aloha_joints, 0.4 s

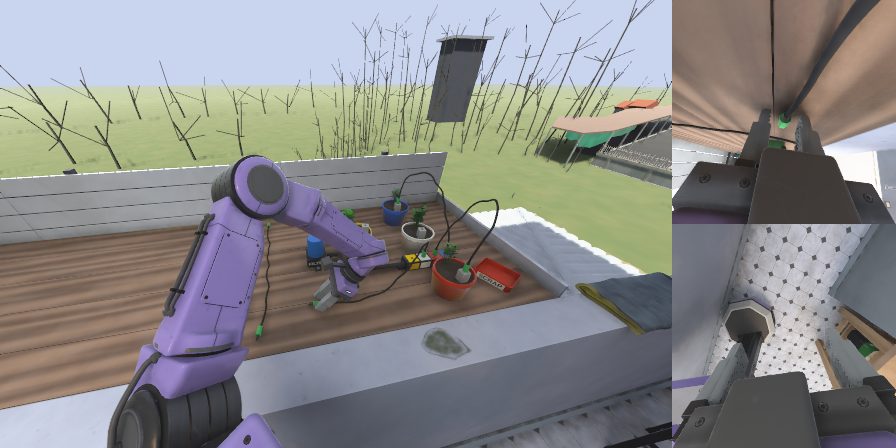R joints 159 -17 -58 79 72 -127 -4, 407 -423 374, 0 0 -100, 0 -100 0, 94. L joints 138 26 13 103 97 100 138, 401 368 18, -49 42 -77, -66 -75 0, 32. Torso joints 732. Base. Head 41 33. Camera 117 59 549, 63 56 -54, 66 -75 0
[2.406, 0.452, 0.221, 1.800, 1.695, 1.742, 2.407, 0.34, 2.775, -0.290, -1.011, 1.379, 1.264, -2.223, -0.071, 1.00, 0.732, 0.000, 0.000, 0.000, 0.724, 0.575]

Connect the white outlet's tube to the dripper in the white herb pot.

[2.407, 0.454, 0.219, 1.802, 1.694, 1.741, 2.407, 0.00, 2.775, -0.290, -1.011, 1.379, 1.264, -2.224, -0.071, 1.00, 0.732, 0.000, 0.000, 0.000, 0.721, 0.575]
